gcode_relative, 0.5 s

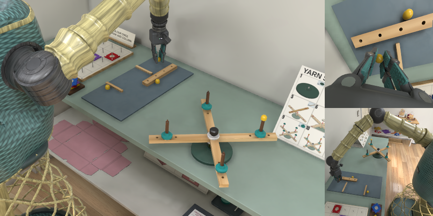R 858 32 71, 1 0 -100, -85 52 0, 17. Base. Camera -489 -1147 1109, 61 52 -60, 66 -75 2

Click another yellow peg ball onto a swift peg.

G91 G1 X-69.6 Y-111.1 Z25.6 A0.0 B0.1 C-0.7 S0.0
